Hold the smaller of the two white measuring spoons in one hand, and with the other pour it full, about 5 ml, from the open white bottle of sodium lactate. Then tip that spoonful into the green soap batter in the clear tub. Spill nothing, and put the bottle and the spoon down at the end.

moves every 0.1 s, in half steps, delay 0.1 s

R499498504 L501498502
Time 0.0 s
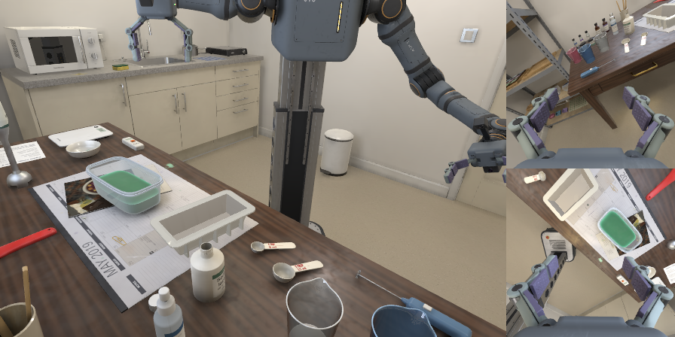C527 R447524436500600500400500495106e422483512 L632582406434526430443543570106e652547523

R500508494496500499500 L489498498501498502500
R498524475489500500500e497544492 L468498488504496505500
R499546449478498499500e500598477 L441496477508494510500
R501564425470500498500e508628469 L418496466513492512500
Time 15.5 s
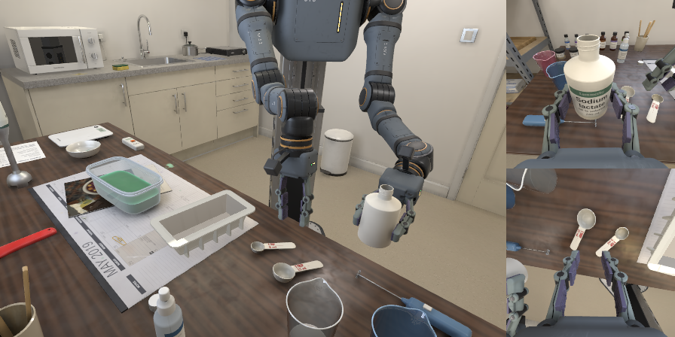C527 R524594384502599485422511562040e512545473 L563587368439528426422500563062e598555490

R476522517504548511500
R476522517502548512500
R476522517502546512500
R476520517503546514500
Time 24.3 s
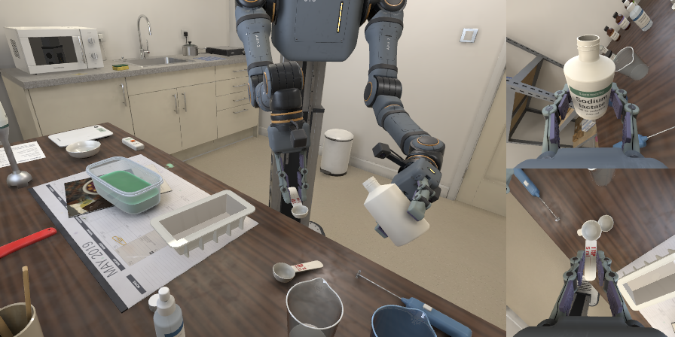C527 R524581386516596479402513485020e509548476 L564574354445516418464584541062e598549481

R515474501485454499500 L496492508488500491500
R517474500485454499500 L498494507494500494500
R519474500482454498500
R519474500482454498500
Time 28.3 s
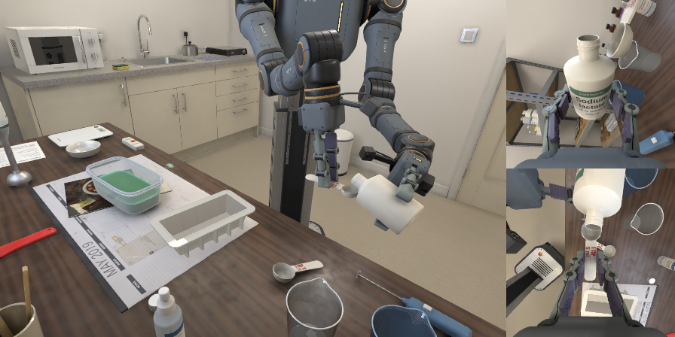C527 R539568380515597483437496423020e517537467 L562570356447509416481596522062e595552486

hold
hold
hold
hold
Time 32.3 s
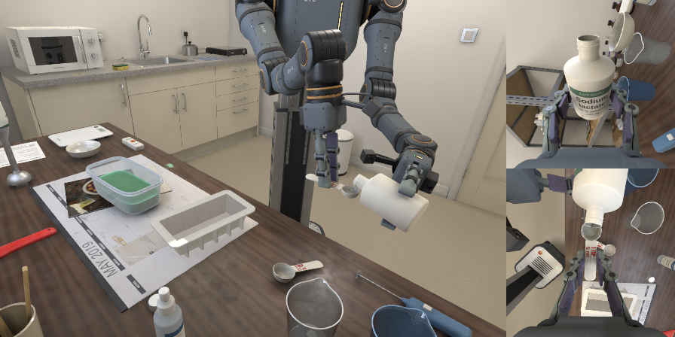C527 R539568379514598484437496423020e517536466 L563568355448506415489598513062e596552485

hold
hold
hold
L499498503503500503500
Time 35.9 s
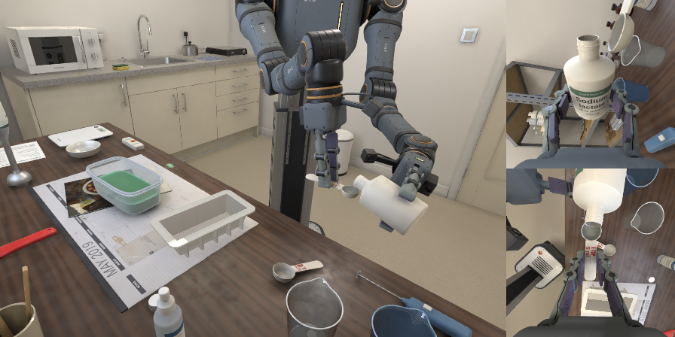C527 R539568379514598484437496423020e517536466 L563569356448508415485597518062e596552485

hold
L499492503497500497500
L501488502494500496500
L501486502492500495500
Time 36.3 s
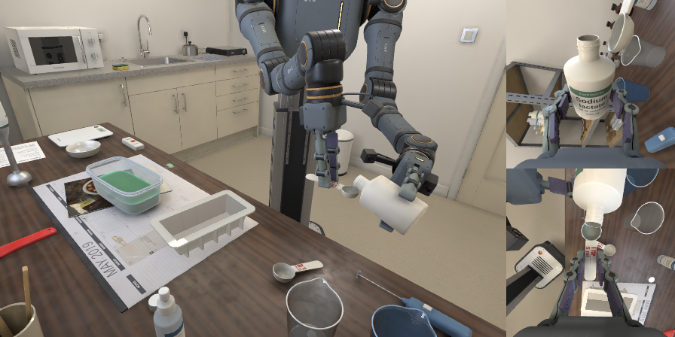C527 R539568379514598484437496423020e517536466 L563569355448508415485597518062e596552485

L501488504494500494500
L499490504494500496500
hold
hold
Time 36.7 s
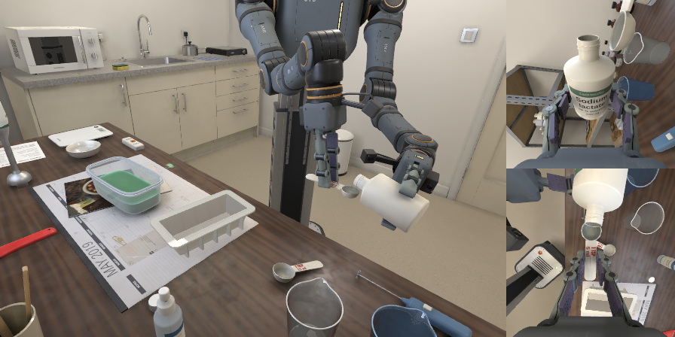C527 R539568379514598484437496423020e517536466 L563568355448506415488598514062e596552485

hold
hold
hold
hold
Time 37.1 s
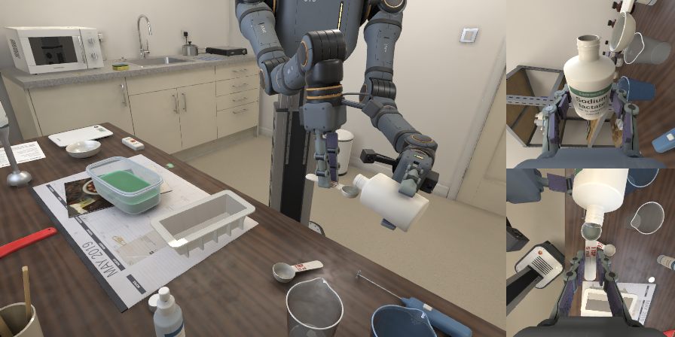C527 R539568379514598484437496423020e517536466 L563568355448506415488598514062e596552485

hold
L499498503503500501500
L499502504506500504500
L499502504506500506500
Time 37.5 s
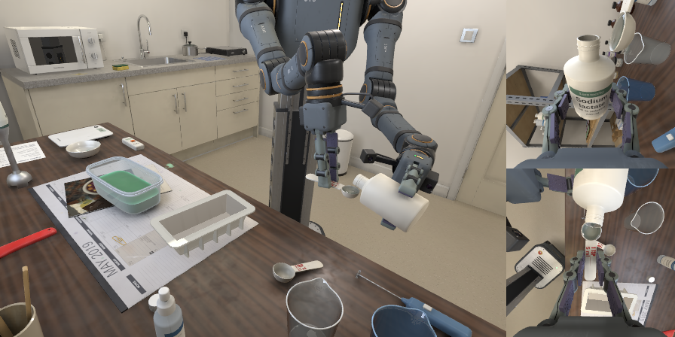C527 R539568379514598484437496423020e517536466 L563568355448506415488598514062e596552485

L499502504506500506500
L499500504504500505500
hold
hold
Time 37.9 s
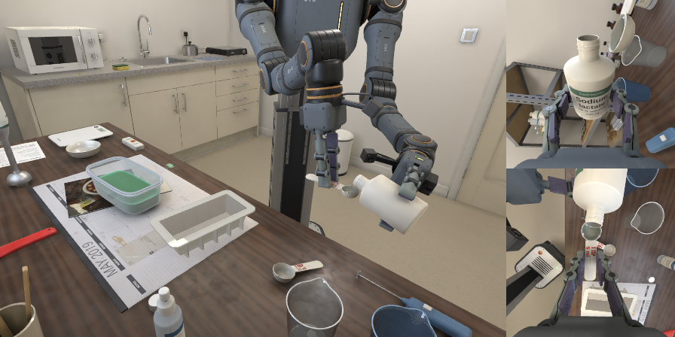C527 R539568379514598484437496423020e517536466 L563569355448507415485597518062e596552485

hold
hold
hold
hold
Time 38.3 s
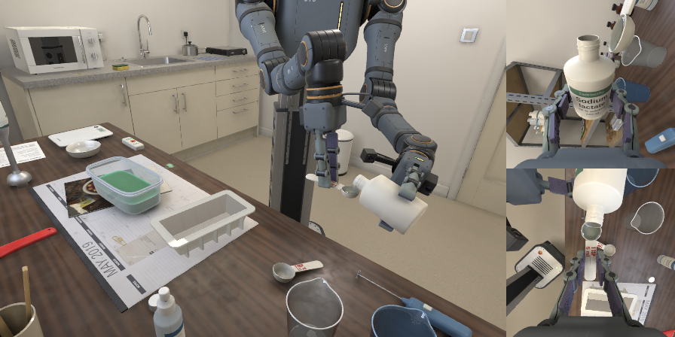C527 R539568379514598484437496423020e517536466 L563569356448507415485597518062e596552485

hold
hold
R498498505498498501500 L501498502503500503500
R494498506 L503500501507500508500
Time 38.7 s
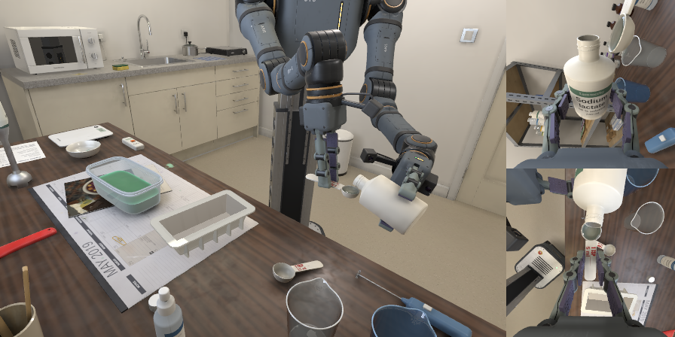C527 R539568379514598484437496423020e517536466 L563569356448507415485597518062e596552485

R489500506 L504504499513500512500
R483502506500496500500 L504506501516500515500
R477504508500494500500 L503508501519498517500
R472506510500492500500 L502510506520498520500
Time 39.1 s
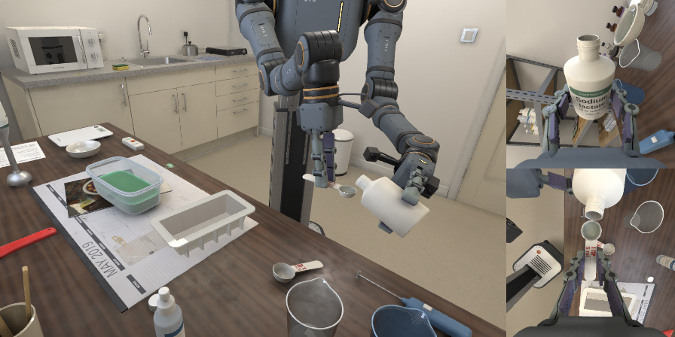C527 R537568380514598483438495421020e517537467 L564571355447510416478594525062e597551484

R464508513500492500500 L500510511521498522500
R459510515500492500500 L498510513521496522500
R452510515500490500500 L497510516521496522500
R447512517500488500500 L497508516521496522500
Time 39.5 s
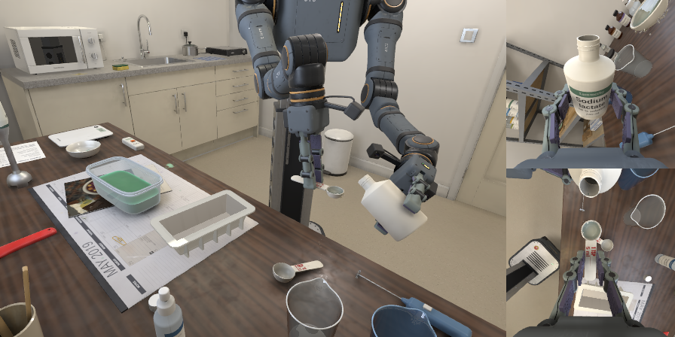C527 R531570382515598484442495419020e513539468 L564573356447514416466587536062e597551484

R440514517500486500500 L497510516521496522500
R435514519500484500500 L497510516519496523500
R429516521500482500500 L497512516519496523500
R423516523500482500500 L497510516520498525500
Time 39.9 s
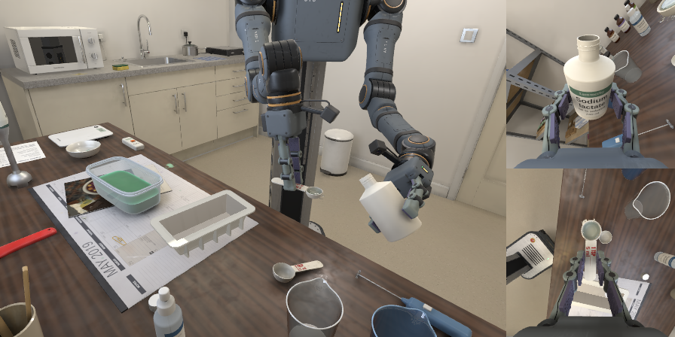C527 R521573384517597485449495414020e506543470 L563576358447517417454576545062e596552486

R417520528500480500500 L499508515521498524500
R412520527500480500500 L499508515521496522500
R406520529501476502500 L499510515521496522500
R403518531501476502500 L497510516521496522500
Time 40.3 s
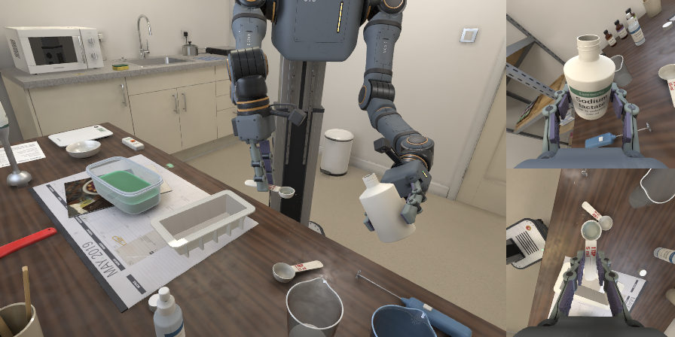C527 R507576389519597487460495409020e495547473 L563578360446520418443563553062e596553487

R396520535499474503500 L499512515521496524500
R392520537499474503500 L499510515521496522500
R393520539501474502500 L499510515521496522500
R393518539501474502500 L499508515519496523500
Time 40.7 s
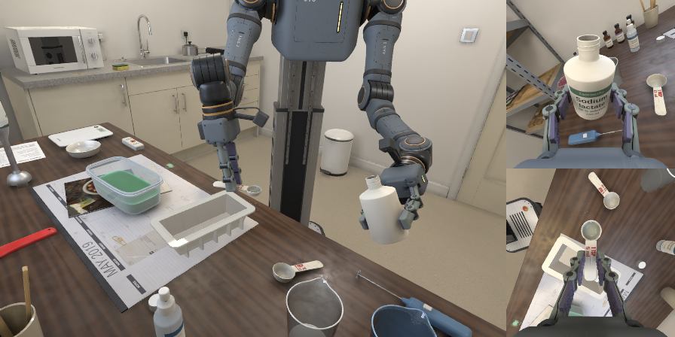C527 R489580394519598490474495403020e481549478 L563580362445523420434547559062e596554489

R395516540501472502500 L499510515520496525500
R395516540500472500500 L501512515519496523500
R398514541500472500500 L500512517521498522500
R396514542500474500500 L499510515521498522500
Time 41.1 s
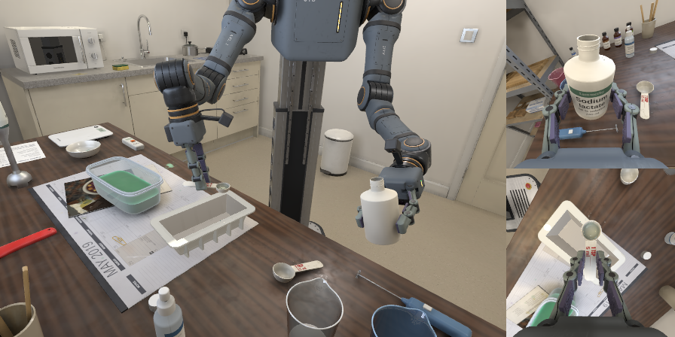C527 R471584401520598493491495401020e466547483 L562583364443525422428530562062e597555490

R399512543501474502500 L499508515520498520500
R399512545501474502500 L500508513518496519500
R399510545501472502500 L502506512515496518500
R400510547501472502500 L502506510512496517500
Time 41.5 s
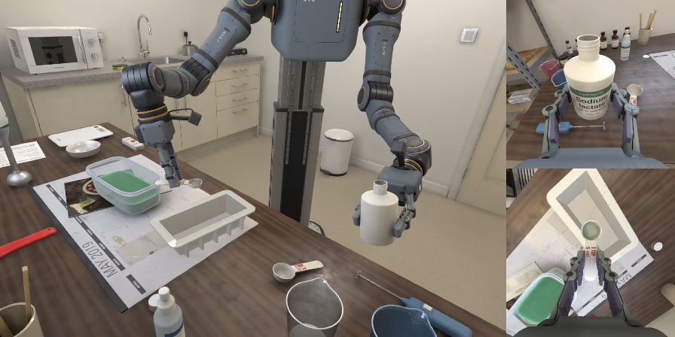C527 R453586408521598497506495400020e454542489 L562585366441527424424514564062e597555490

R404506545501474502500 L502504510511498513500
R410506545501476502500 L501502508510500511500
R416504543501476502500 L501500508507500508500
R421504541501478502500 L502500506505500507500
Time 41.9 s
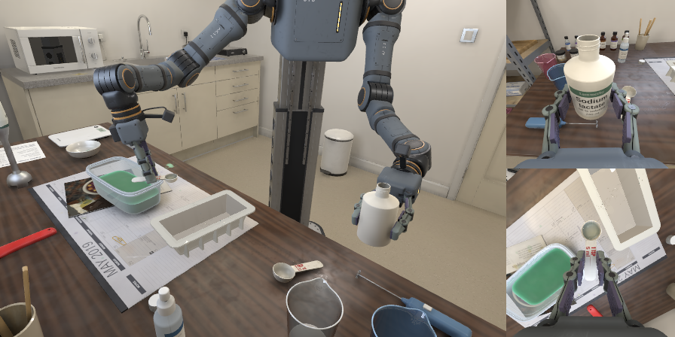C527 R436588415521598500522496403020e445537494 L562586368440528425423503563062e598555491

R427502539501478502500
R431500538501480502500
R437500538500482500500
R443500536500484500500 L501496504
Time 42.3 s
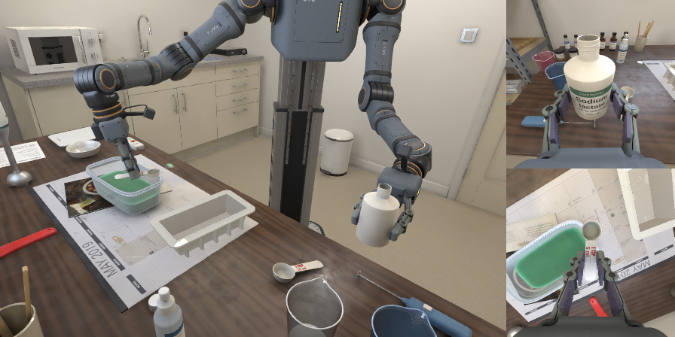C527 R423589422520598504534496406020e440532497 L562587368439528425423501563062e598555491

R448500534498484501500
R453498530499486503500
R459498528501486502500 L501496504501498502500
R464498524501490502500
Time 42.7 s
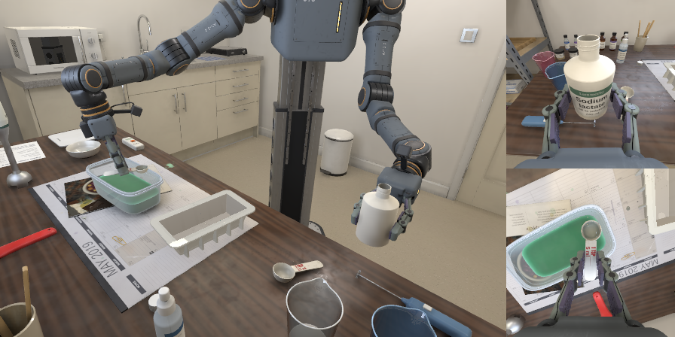C527 R414589427520598505543496410020e437529498 L562587368439528425423501563062e598555491

R471496521500490500500
R475496520500492500500
R481496518500494500500
R484498514500496500500
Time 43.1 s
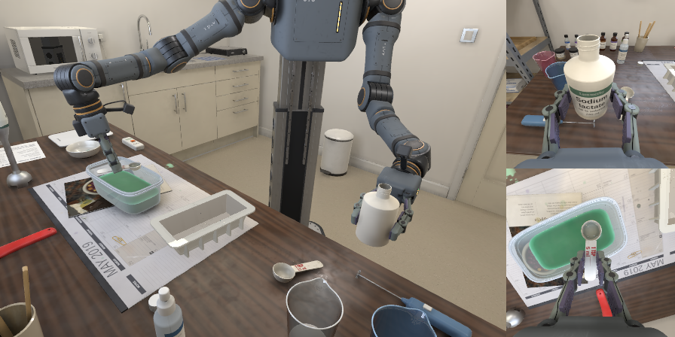C527 R409589430520598506548496412020e435527499 L562587368440528425422500563062e598556491

R491498510500496500500
R495498508499496498500
hold
hold
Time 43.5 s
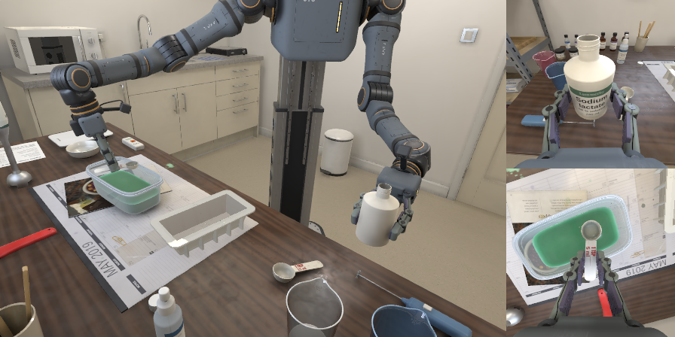C527 R407590431520598507550496414020e435527498 L562587368440528425422500563062e598556491

hold
hold
hold
R503494503 L503496501
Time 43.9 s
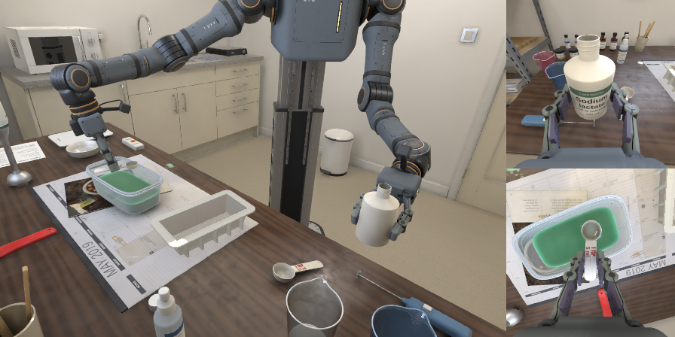C527 R406590431520598507550495414020e435526498 L562587368440528425422500563062e598556491

R505494502 L504496501
hold
hold
hold
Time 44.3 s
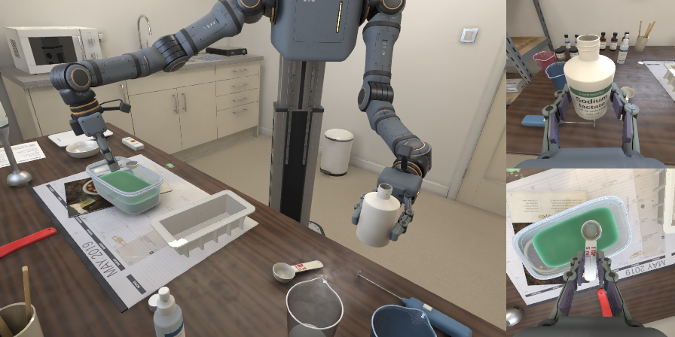C527 R407589431520598507550495414020e435526499 L562587368440528425422500563062e598555491

L501496504
hold
hold
hold
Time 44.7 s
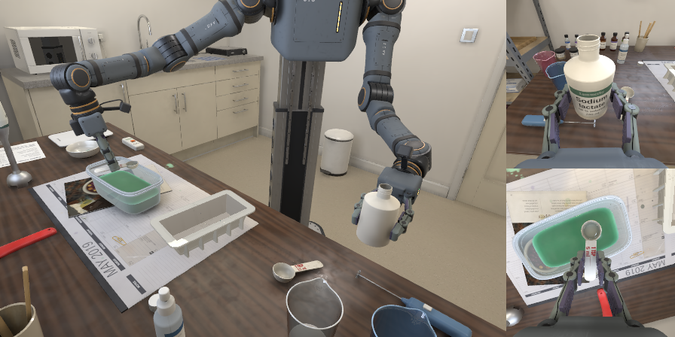C527 R407589431520598507550495414020e435526499 L562587368440528425422500563062e598555491

hold
R501498504
R501504504500500506500
R501512502499500515500
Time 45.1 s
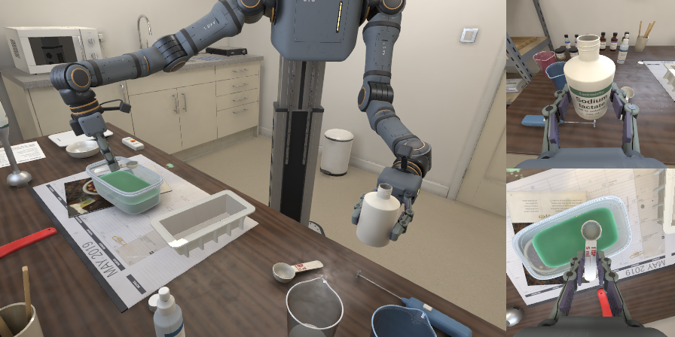C527 R407589431520598507550495414020e435526499 L562587368440528425422500563062e598555491

R502512499501500527500
R504508499502500535500
R506500500504498541500
R508496499503498544500
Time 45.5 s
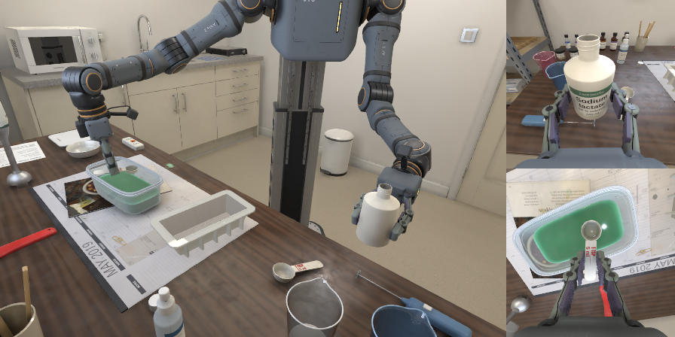C527 R407592430505600508550504414020e435528501 L562587368440528425422500563062e598555491

R511494500503498544500
R511494500503498544500
R511492500503498544500
R511492500503498544500
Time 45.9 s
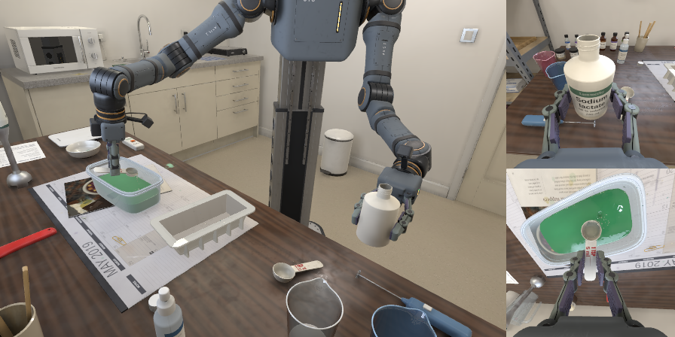C527 R408591430479597510549519415020e437532504 L562587368440528425422500563062e598555491

R513492500503498544500
R515492501504498545500
R515492501504500545500
R515492501504500545500
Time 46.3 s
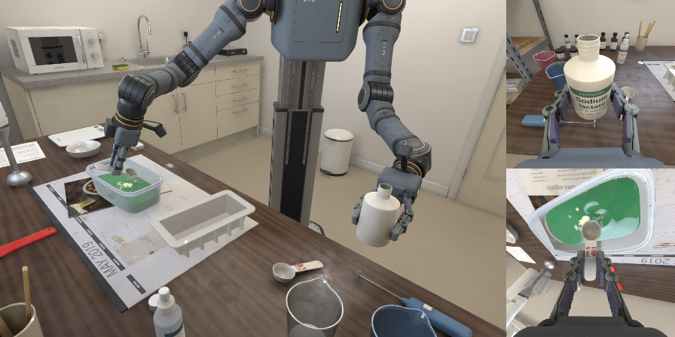C527 R410591429454588512543533416020e442539504 L562587368440528425422500563062e598555491

R515492501504500545500
R517492500504498545500
R518492502504498545500
R518492502504498545500
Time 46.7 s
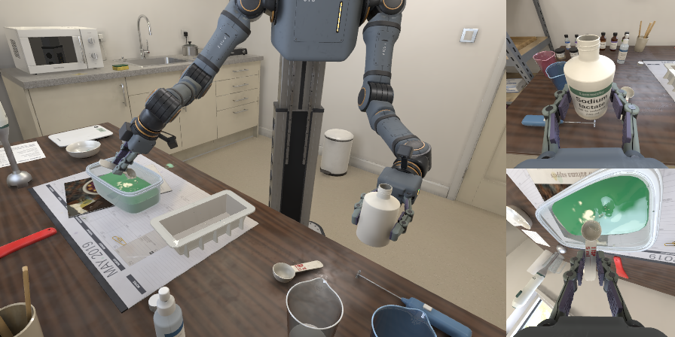C527 R412590429433573513533545417020e453548503 L562587368440528425422500563062e598555491

R518494502504498545500
R518494502504498545500
R516496503503498544500
R516496503502498540500
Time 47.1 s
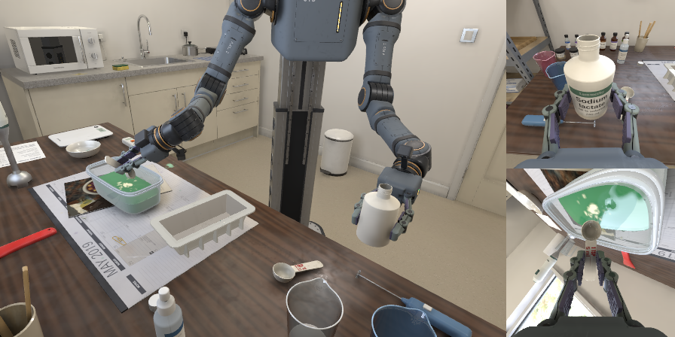C527 R415589429416553514520554419020e465555503 L562587368440528425422500563062e598555491

R513498502501498533500
R511498502501498527500
R509498501501498521500
R507496502502500516500
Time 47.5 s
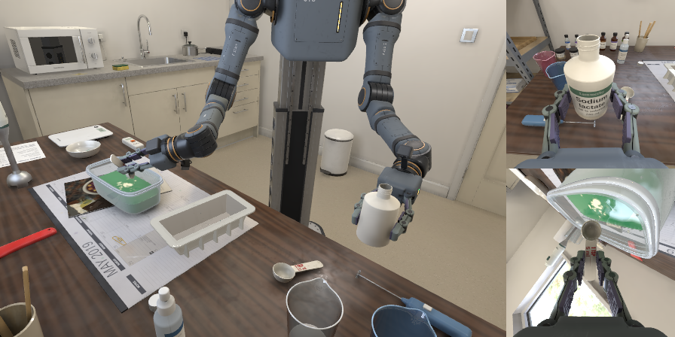C527 R417589429408535514510558419020e473558502 L562587368440528425422500563062e598555491

R505496502502500510500
hold
hold
hold
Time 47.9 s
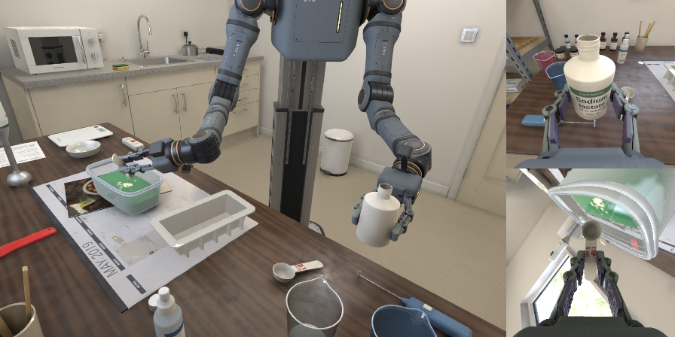C527 R418589429406530514507560420020e476559501 L562587368440528425422500563062e598555491

hold
R501498502
R499498503
hold
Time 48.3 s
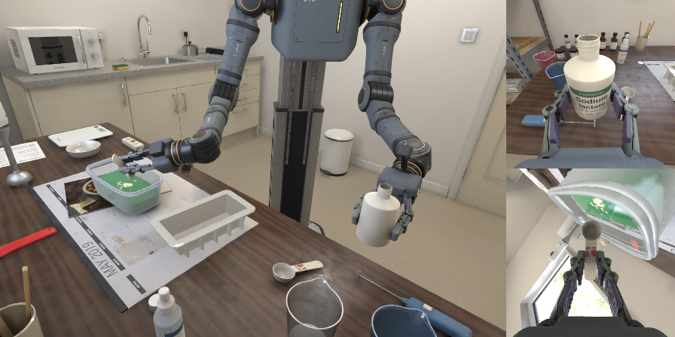C527 R418589429406530514507560420020e476559501 L562587368440528425422500563062e598555491

hold
hold
R521486494495502498500
R544472486487504494500
